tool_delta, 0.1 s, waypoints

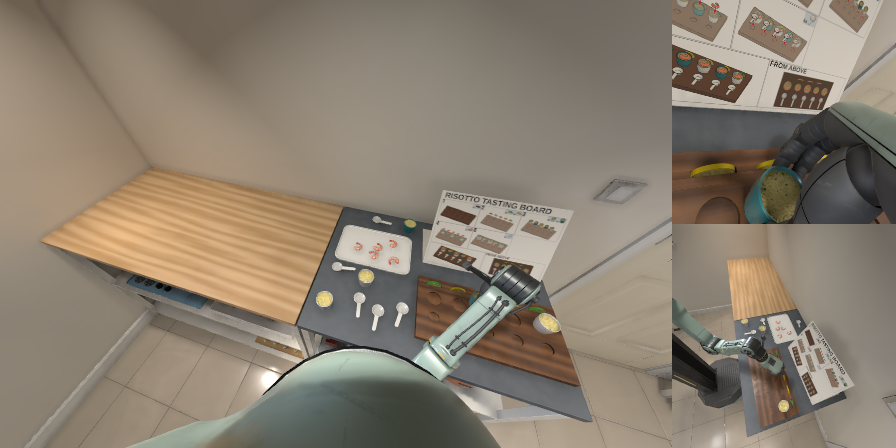R 474 698 316, -7 100 -4, 84 8 54, 50, tips 19 21 149, 31 89 150, 8 89 150, -13 52 68. Base. Camera 787, 0 73 68, 100 0 0

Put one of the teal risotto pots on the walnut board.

R444546491499500500486t501510499i499495499m500495499r500500500 B500500500
